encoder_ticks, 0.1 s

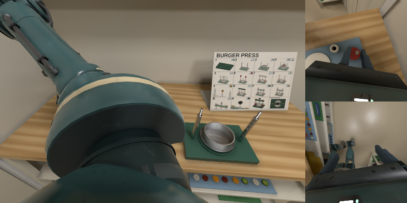R joints -9 120 31 128 -55 86 -132, 307 -281 263, 0 0 -100, 0 -100 0, 110. L joints 47 135 -117 77 -60 76 143, -203 631 105, -44 -35 -82, -62 78 0, 30. Torso joints 425. Base. Head 72 39. Camera 55 82 483, 23 74 -64, 95 -30 0
1947,3414,2398,3507,1426,3027,542,110,2587,3585,713,2919,1362,2917,3670,30,425,0,0,2048,2872,2497

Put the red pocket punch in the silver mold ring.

1947,3414,2398,3507,1426,3027,542,110,2595,3575,700,2918,1361,2904,3674,30,425,0,0,2048,2871,2497
